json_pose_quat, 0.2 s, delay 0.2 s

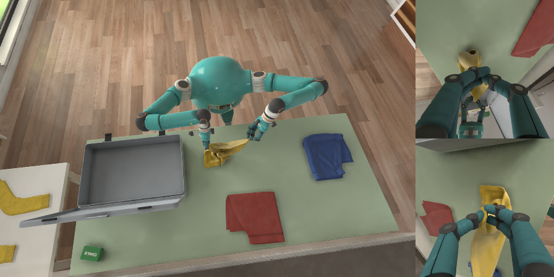R 436 -133 202, 23 3 -97, -97 2 -23, 0, tips 0 -6 142, 12 6 144, -12 9 145. L 445 107 249, 25 -40 -88, 97 8 24, 0, tips 0 3 142, 12 1 142, -12 -9 146. Base. Camera 876 -189 1269, -41 6 -91, 13 99 0
{"right": {"position": [0.436, -0.133, 0.202], "rotation": [0.094, -0.698, 0.706, -0.070], "gripper": 0.000, "thumb": [0.000, -0.006, 0.142], "index": [0.012, 0.006, 0.144], "middle": [-0.012, 0.009, 0.145]}, "left": {"position": [0.445, 0.107, 0.249], "rotation": [0.239, 0.677, 0.693, -0.059], "gripper": 0.000, "thumb": [0.000, 0.003, 0.142], "index": [0.012, 0.001, 0.142], "middle": [-0.012, -0.009, 0.146]}, "base": [0.000, 0.000, 0.000]}

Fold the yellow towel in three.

{"right": {"position": [0.460, -0.125, 0.247], "rotation": [0.121, -0.695, 0.700, -0.109], "thumb": [0.000, 0.012, 0.131], "index": [0.012, -0.007, 0.137], "middle": [-0.012, -0.008, 0.137]}, "left": {"position": [0.465, 0.120, 0.270], "rotation": [0.266, 0.692, 0.671, -0.031], "thumb": [0.000, -0.015, 0.131], "index": [0.012, 0.010, 0.137], "middle": [-0.012, 0.012, 0.135]}}
